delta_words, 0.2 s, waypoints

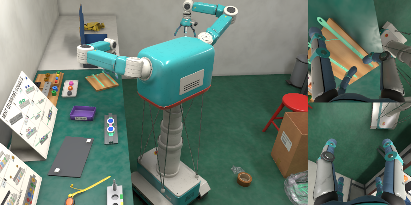R 256 788 2078, 0 100 -1, -100 1 5, 126, tips 0 -73 123, 72 0 123, 0 72 123, -72 0 123. L -256 981 1815, -1 100 0, 84 1 54, 22, tips 0 18 111, 95 0 109, 0 -18 111, -96 0 108. Base. Camera 1043, 2 55 83, 100 -4 0

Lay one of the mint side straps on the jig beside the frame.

R left 1 down 1 away 1 tipaway 0 L left 1 down 1 away 1 open 1t500500500i501500499m500500500r500500501 B505502483
